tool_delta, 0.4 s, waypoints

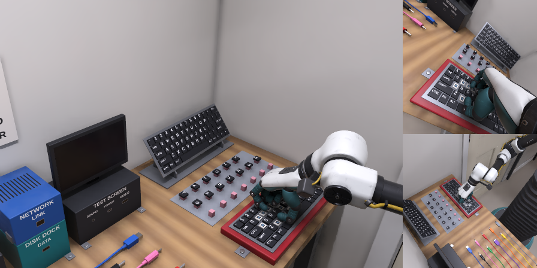R 181 538 607, 0 100 0, -77 0 64, 14, tips 18 27 107, 18 67 108, 6 43 72, -10 40 63, -22 39 57. Base. Camera 1360, 3 49 87, 100 -5 0

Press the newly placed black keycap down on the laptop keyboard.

R501511494493500500499t500501499i500500500m500500503r500500503l501500503 B500500500
